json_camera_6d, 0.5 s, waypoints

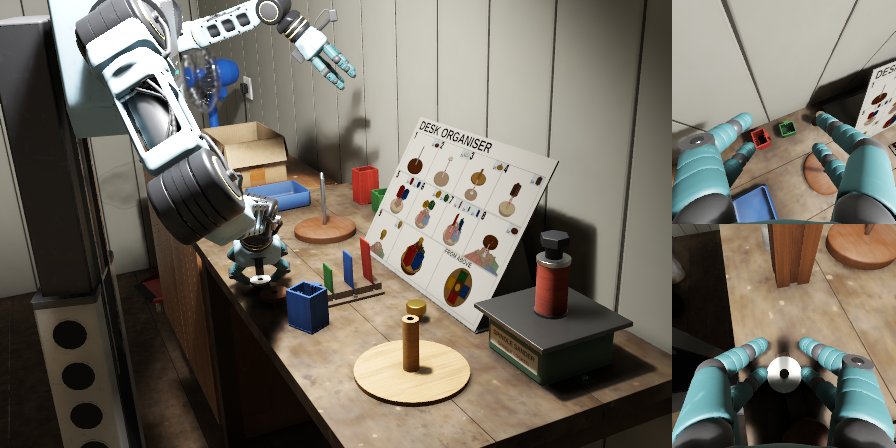R -146 88 1345, -6 47 88, 99 -10 12, 31, tips 19 -24 130, 19 23 130, -19 26 131, -19 -26 131. L 20 -340 1615, 72 65 23, 0 34 -94, 65, tips 19 41 131, 19 -41 131, -19 -41 131, -19 41 131. Base. Camera 567, -5 -94 -34
{"right": {"position": [-0.146, 0.088, 1.345], "rotation": [-0.142, -0.877, 0.459, 0.988, -0.099, 0.117], "gripper": 0.031, "thumb": [0.019, -0.024, 0.130], "index": [0.019, 0.023, 0.130], "middle": [-0.019, 0.026, 0.131], "ring": [-0.019, -0.026, 0.131]}, "left": {"position": [0.020, -0.340, 1.615], "rotation": [0.693, -0.678, -0.246, -0.002, 0.339, -0.941], "gripper": 0.065, "thumb": [0.019, 0.041, 0.131], "index": [0.019, -0.041, 0.131], "middle": [-0.019, -0.041, 0.131], "ring": [-0.019, 0.041, 0.131]}, "base": [0.000, 0.000, 0.000]}

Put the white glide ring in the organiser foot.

{"right": {"position": [-0.142, 0.058, 1.348], "rotation": [-0.117, -0.879, 0.462, 0.993, -0.087, 0.085], "gripper": 0.034, "thumb": [0.019, -0.025, 0.131], "index": [0.019, 0.025, 0.131], "middle": [-0.019, 0.025, 0.132], "ring": [-0.019, -0.025, 0.132]}, "left": {"position": [0.021, -0.340, 1.615], "rotation": [0.693, -0.677, -0.248, -0.004, 0.340, -0.940], "gripper": 0.066, "thumb": [0.019, 0.041, 0.131], "index": [0.019, -0.041, 0.131], "middle": [-0.019, -0.041, 0.131], "ring": [-0.019, 0.041, 0.131]}, "base": [0.000, 0.000, 0.000]}
